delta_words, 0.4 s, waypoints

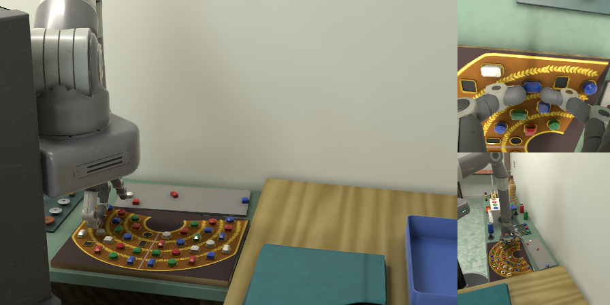R -302 856 1670, 1 100 5, 14 -5 99, 18, tips 0 -23 158, 30 118 162, 0 19 160, -30 118 162. Base. Camera 892, 1 37 93, 100 -2 0

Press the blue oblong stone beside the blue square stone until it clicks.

R right 2 up 5 away 23 tipaway 4 tipright 1 open 5t500498500i500505496m500502500r500505496 B500500500
